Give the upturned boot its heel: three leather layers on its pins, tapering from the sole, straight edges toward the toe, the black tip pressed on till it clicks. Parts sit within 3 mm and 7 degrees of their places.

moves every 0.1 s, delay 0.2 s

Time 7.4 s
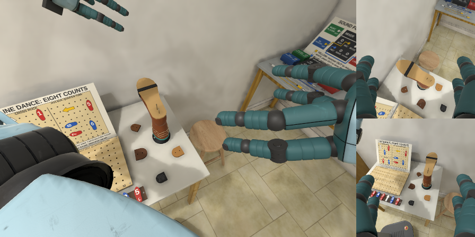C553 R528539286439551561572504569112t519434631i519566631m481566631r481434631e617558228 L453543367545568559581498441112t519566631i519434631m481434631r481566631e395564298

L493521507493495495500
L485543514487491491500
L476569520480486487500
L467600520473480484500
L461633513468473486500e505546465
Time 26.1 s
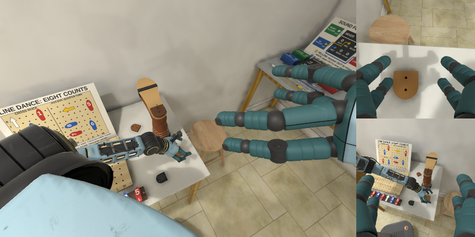C553 R528540286439551561572504569112t519434631i519566631m481566631r481434631e617558228 L506680341557576530548499412069t519543631i519457631m481457631r481543631e416603287

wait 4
L499499500
hold
hold
hold
L496502505501499500500t500499500i500501500m500501500r500499500
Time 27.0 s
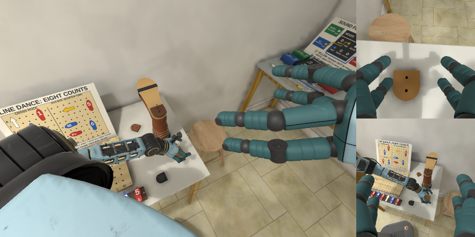C553 R528540286439550561572504569112t519434631i519566631m481566631r481434631e617558228 L505681341556577531548499412069t519543631i519457631m481457631r481543631e417604288

L493505511t500493500i500511500m500511500r500489500
L493512511t500496500i500503500m500504500r500496500
L495518507t500491499i500512499m500513499r500487499
L498519503t500501500i500498500m500498500r500502500
L499516501
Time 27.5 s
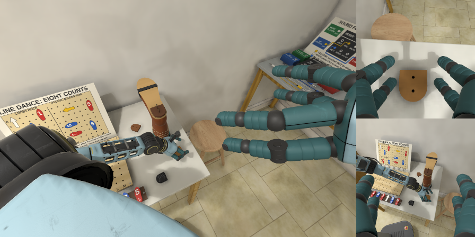C553 R528540286439551561572504569112t519434631i519566631m481566631r481434631e617558228 L504685345556576532549500413057t519537631i519464631m481464631r481536631e418604289

L499510499i500495500
Lt500501500
hold
hold
Lr500502500
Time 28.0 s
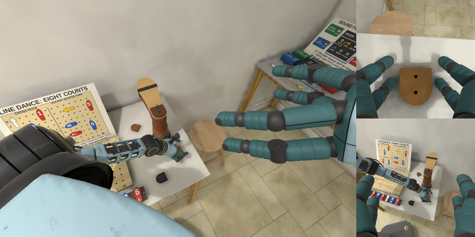C553 R528540286439550561572504569112t519434631i519566631m481566631r481434631e617558228 L503689345556576532549500413061t519539631i519461631m481462631r481538631e420605290

hold
Lt500495500i500505500m500505500r500495500
hold
Lt500495500i500505500
Lt500496500i500504500m500505500r500495500
Lt500498500i500503500
Lt500491499i500514498m500515498r500485498
L500501499t500484496i500524494m500525494r500475494
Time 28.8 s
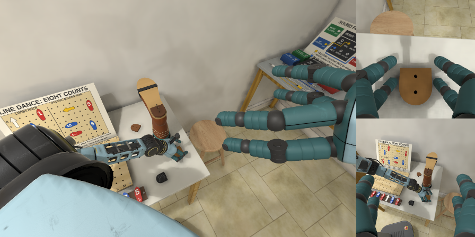C553 R528540286439550561572504569112t519434631i519566631m481566631r481434631e617558228 L503689345556576532549500413049t519532631i519467631m481465631r481535631e420605290

Lt500501500i500499500m500502500r500499500
L500495499500499500500
L501484498500498500500
L505467497500495500500r500498500
L510452496500492500500e492501482
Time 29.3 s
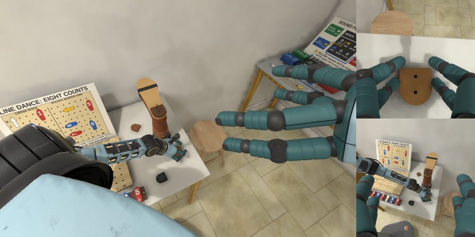C553 R528540286439550561572504569112t519434631i519566631m481566631r481434631e617558228 L503688345556577532549500413040t519529631i519473631m481467631r481533631e420605289

L514441495500487500500m500503500r500497500e497506476
L517436495501482500500i500499500e506512472
L517434496501476500500r500496500e516518468
L515432496501472500500e527521467
L510432496501468500500m500504499e535522469
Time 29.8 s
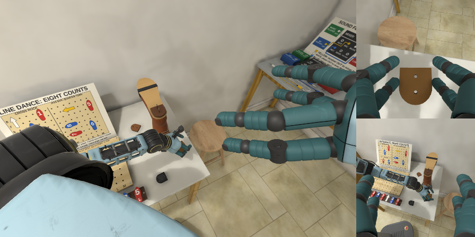C553 R528540286439550561572504569112t519434631i519566631m481566631r481434631e617558228 L508668343550577540562500422046t519531631i519469631m481467631r481533631e419608279

L504434495501466500500e541521473
L498438495501464500500r500496499e545519479
L491442496501463500500e547516485
L485446498500463500500r500495499e546513491
L478451500500463500500m500505499e544510496
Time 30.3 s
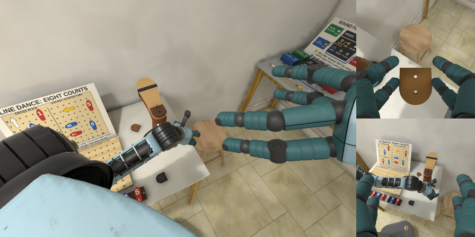C553 R528540286439550561572504569112t519434631i519566631m481566631r481434631e617558228 L510641342528576558590500457046t519531631i519469631m481468631r481533631e434616269

L472457503500464500500m500505500e541507502
L467462507501464500500e539505504
L461469514501464500500r500495500e544503501
L457477523500464501500e552501497
L459486528500469501500m500506499r500494499e553498497
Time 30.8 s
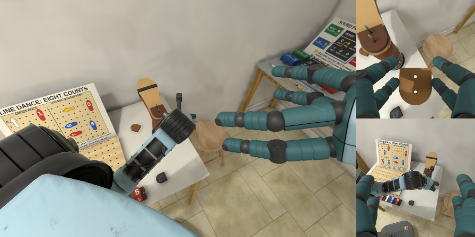C553 R528540286439550561572504569112t519434631i519566631m481566631r481434631e617558228 L501624343499576565600499502046t519531631i519469631m481467631r481532631e447619268

L467495529500476501500r500494499e542496503
L477500523500484501500e526496507
L487501514
Lm500507499r500494499
L498500501
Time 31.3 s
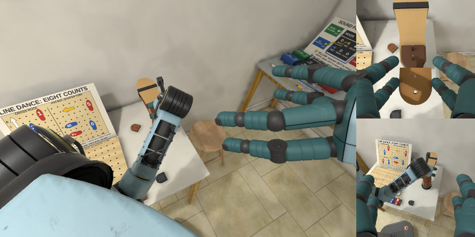C553 R528540286439550561572504569112t519434631i519566631m481566631r481434631e617558228 L485618354473577558591500542046t519531631i519469631m481468631r481532631e466618268

hold
Lr500493499
L499500501
L495501509
L490503518m500508499
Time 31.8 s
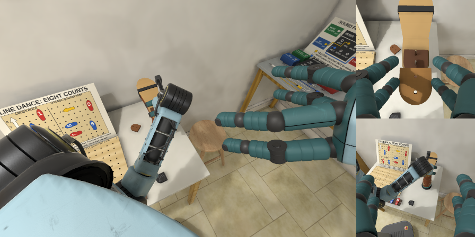C553 R528540286439550561572504569112t519434631i519566631m481566631r481434631e617558228 L484619356472576558590500544046t519531631i519469631m481468631r481532631e466618269

L487505526
L485507529
L487508526
L489507520
L493504511r500492498
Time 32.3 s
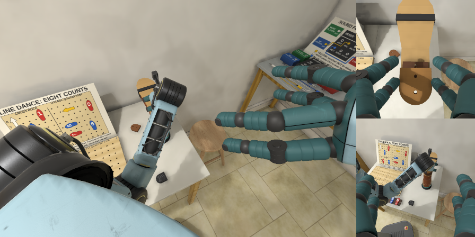C553 R528540286439550561572504569112t519434631i519566631m481566631r481434631e617558228 L480621364471576558590500544046t519531631i519469631m481468631r481532631e466618273

Lm500508498
hold
Lr500492499
L500500499
Lm500509499
Lr500491499
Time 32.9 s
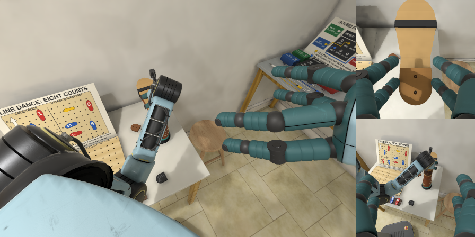C553 R528540286439550561572504569112t519434631i519566631m481566631r481434631e617558228 L478622368472576558590500544046t519531631i519469631m481468631r481532631e465618276

L500501499
L500503499
L500504499
L499505499
L499506499
L499506499r500490499
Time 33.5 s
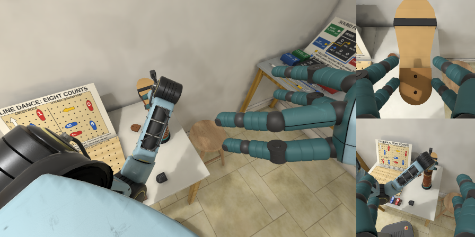C553 R528540286439550561572504569112t519434631i519566631m481566631r481434631e617558228 L478624368472576558590500544046t519531631i519469631m481468631r481532631e465618275

L499506499m500510499
L499506499
L499506499e496501500
L500506499
L500506499
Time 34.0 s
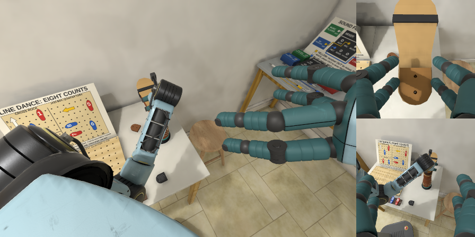C553 R528540286439550561572504569112t519434631i519566631m481566631r481434631e617558228 L478626368472576558590500544046t519531631i519469631m481468631r481532631e464618274

L500506499
L499506499
L499505499m500511498
L499504499
L499503499
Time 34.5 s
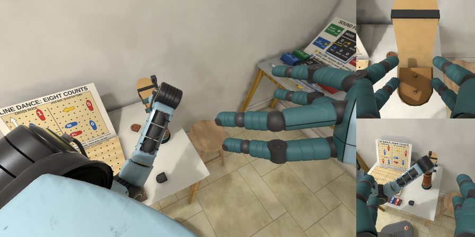C553 R528540286439550561572504569112t519434631i519566631m481566631r481434631e617558228 L478629368472576558590500544046t519531631i519469631m481468631r481532631e463618273

L500503499r500490498
L500503499m500511498
L500503499
L499503499
hold
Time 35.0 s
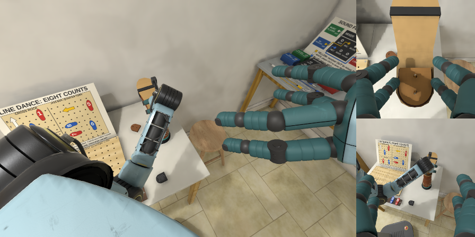C553 R528540286439550561572504569112t519434631i519566631m481566631r481434631e617558228 L478630368472576558590500544046t519531631i519469631m481468631r481531631e463618273

L500499499
L500499500
Lm500512497
hold
Lr500490498
Lm500512498
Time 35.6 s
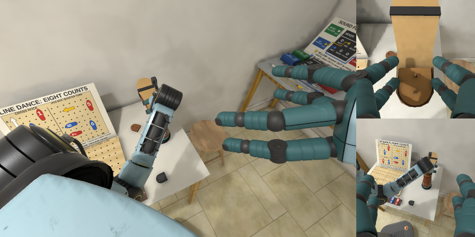C553 R528540286439550561572504569112t519434631i519566631m481566631r481434631e617558228 L478630368472576558590500544046t519531631i519469631m481468631r481531631e464618273

Lt500507500i500493500m500505499r500497499
Lm500504499r500499499
L499500499i500494500m500503499r500500499
Lm500502500r500501500
Lm500501500r500502500
Lm500499500r500502500
Lm500499500r500503500
Lm500498500r500504500
L499496498m500497500
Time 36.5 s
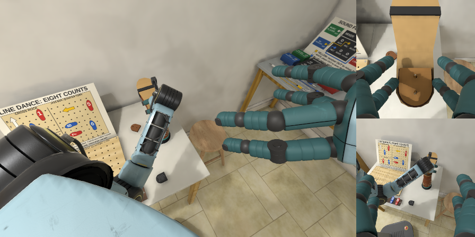C553 R528540286439550561572504569112t519434631i519566631m481566631r481434631e617558228 L478630368472576558590500544060t519538631i519462631m481466631r481535630e463618273

L499487493500501500500m500496500
L496477488499503500500
L485466484498506499500
L471461483497510499500
L455466487496513499500e477502502
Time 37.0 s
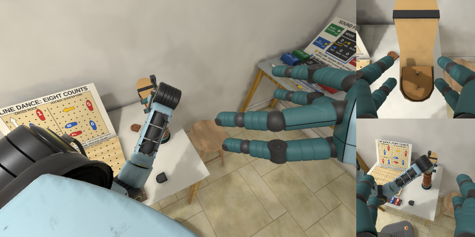C553 R528540286439550561572504569112t519434631i519566631m481566631r481434631e617558228 L478626366473577558591500542060t519538631i519462631m481463631r481538630e463618272

L444477493496516499500e470501502
L437493500495518499500e466501500
L437508507495519499500e466500498
L443523512495518499500e468499497
L450535516496517499500e471497496
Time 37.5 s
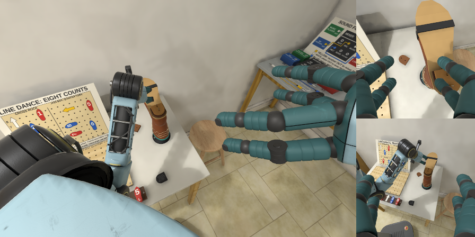C553 R528540286439550561572504569112t519434631i519566631m481566631r481434631e617558228 L456617363489581557598500519060t519538631i519462631m481462631r481538630e452619272

L460545519496516500500e475497497
L468552520497515500500e479497499
L477557521497514500500e483497503
L484560521497512500500
L491561520497511501500
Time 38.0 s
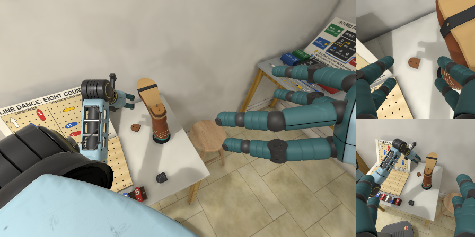C553 R528540286439550561572504569112t519434631i519566631m481566631r481434631e617558228 L440636371503585553600500495060t519538631i519462631m481462631r481538630e442618271

L497562519498510501500
L502563518498510501500
L505563518498509501500
L508563517498509501500
L508559514498508501500
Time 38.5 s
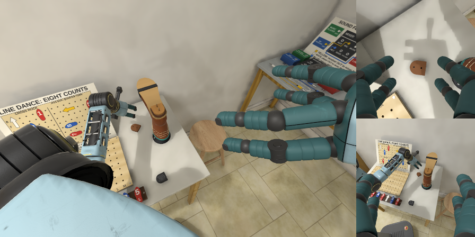C553 R528540286439550561572504569112t519434631i519566631m481566631r481434631e617558228 L438662380510587548598500480060t519538631i519462631m481462631r481538630e440617277

L508551510499507501500
L506538506499506501500
L504523502
L503510500
hold
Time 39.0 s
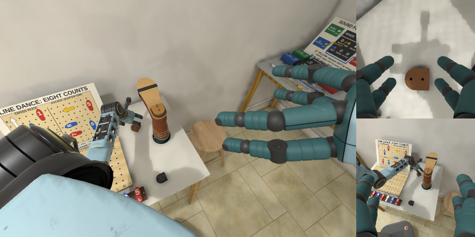C553 R528540286439551561572504569112t519434631i519566631m481566631r481434631e617558227 L441681385514588545596500470060t519538631i519462631m481462631r481538630e441615286

hold
hold
L501505498
L501511498
L502516497
L501517498
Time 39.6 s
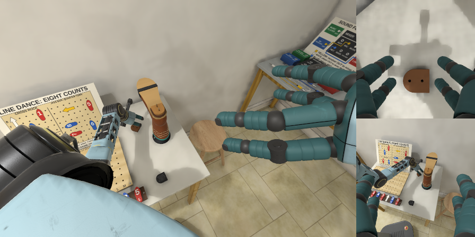C553 R528540286439551561572504569112t519434631i519566631m481566631r481434631e617558228 L441683385514588545595500470060t519538631i519462631m481462631r481538630e441615286

L501515498
L500511498
L500506498
hold
L500501499
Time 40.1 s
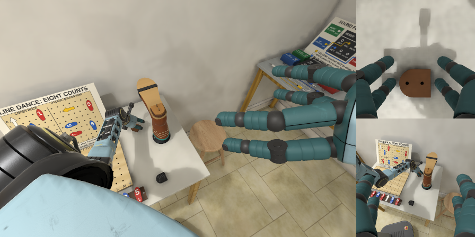C553 R528540286439551561572504569112t519434631i519566631m481566631r481434631e617558228 L441690384514588545595500470060t519538631i519462631m481462631r481538630e442614288

Lm500499501r500501501
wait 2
Lt500495500i500505500m500505500r500495500
hold
Lt500495500i500505500
Lt500496500i500504500m500505500r500495500
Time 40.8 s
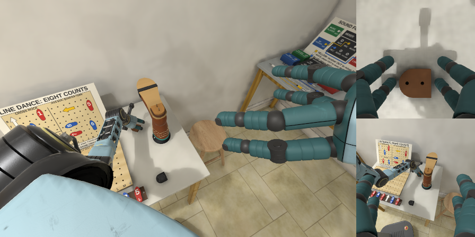C553 R528540286439550561572504569112t519434631i519566631m481566631r481434631e617558228 L441690385514588545595500470056t519536631i519464631m481463631r481537631e442614289

Li500503500m500505500r500495500
Lt500499500i500501500m500501500r500499500
Lt500495499i500508499m500508499r500492499
Lt500490498i500515497m500516497r500484497
L500495498500504500500t500488497i500519495m500521496r500479496
L499482498500509500500t500504501i500495501m500501501r500499501
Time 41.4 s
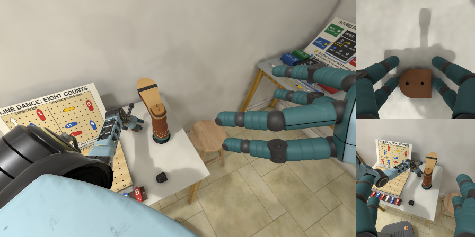C553 R528540286439550561572504569112t519434631i519566631m481566631r481434631e617558228 L441690385514588545595500470036t519526630i519474630m481468630r481531630e442614289

L496465498500516500500m500501501
L493448498500523500500
L491437498500528500500
L490431498500530499500m500503500
L489430499500532499500r500497500
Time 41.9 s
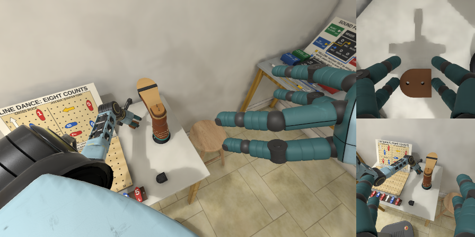C553 R528540286439550561572504569112t519434631i519566631m481566631r481434631e617558228 L440678384522588541588501453043t519530631i519471631m481468632r481532631e437614286

L490429500500534499500
L491430499499536500500m500503499
L494432499499537500500m500504499r500496499
L497436498499537499500
L500440498500537499500
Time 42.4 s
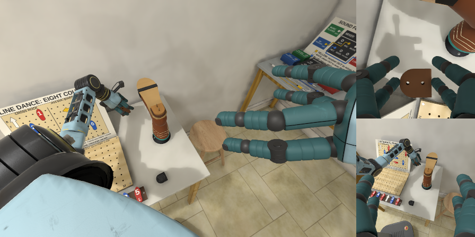C553 R528540286439550561572504569112t519434631i519566631m481566631r481434631e617558228 L436650384538588527557501418044t519530631i519470631m481468631r481532632e425607291

L503446497499537499500r500496499
L506451497500537500500m500504499e491465533
L510457497499537500500r500495499e489460531
L512461496500537500500m500505499e488457529
L514466496499537499500e492455528
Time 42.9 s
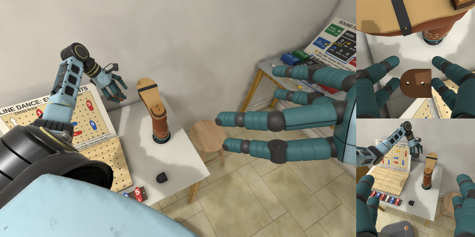C553 R528540286439551561572504569112t519434631i519566631m481566631r481434631e618558227 L438626383546589501502501400044t519530631i519470631m481468631r481532631e417591306

L516470495499536499500e498458527
L518475494500536499500e504463526
L520479494500536499500r500494500e511469524
L523482493500536499500m500506500e517475524
L525485493500536499500e522479523
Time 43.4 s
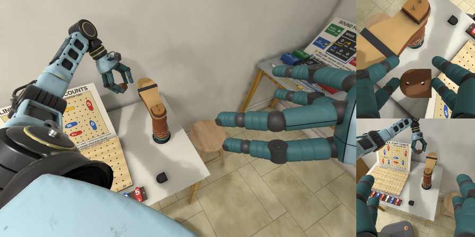C553 R528540285439551561572504569112t519434631i519566631m481566631r481434631e618558227 L446614381541588477451500413044t519530631i519470631m481468631r481532631e416575317

L527488493500536500500r500494499e524481521
L528492493500536500500e526484519
L529494492500536500500e527486518
L529497491500536500500m500507499e527486517
L530499491500536500500r500494499e527486515
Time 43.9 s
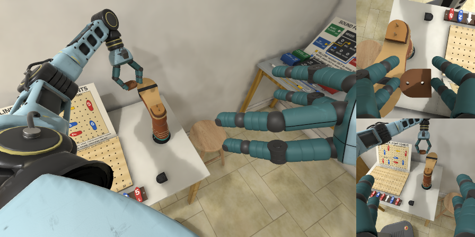C553 R528540285439551561572504569112t519434631i519566631m481566631r481434631e617558227 L456610378524588459414500449044t519530631i519470631m481468632r481531631e425567326

L531501491500536500500e528487513
L531503491500536500500e529488512
L531504490500536500500m500507498e528492509
L530506490500536500500m500508498r500493498e528496507
L530507489500536500500e528497507
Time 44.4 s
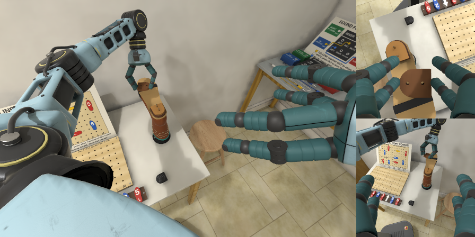C553 R528540285439551561572504569112t519434631i519566631m481566631r481434631e617558227 L469611375500588453400500500044t519530631i519470631m481468631r481532631e436562331

L529508489500536500500e527497506
L527509489501536500500e523496505
L524510489501536500500r500492499e519493504
L521510489500536500500e516494502
L518509490500536500500e514496502
